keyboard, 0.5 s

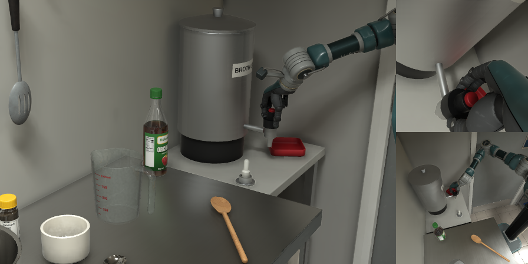R 240 631 1835, 0 100 -1, -33 1 94, 38, tips 16 21 124, 23 74 125, 5 72 125, -10 41 57, -22 41 52. Base. Camera 776, 1 35 94, 100 -3 0

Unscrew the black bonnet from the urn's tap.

> s1 q44 x15 thumb 1 0 1 index 0 1 1 ring 0 2 -1 B 0 0 0.1
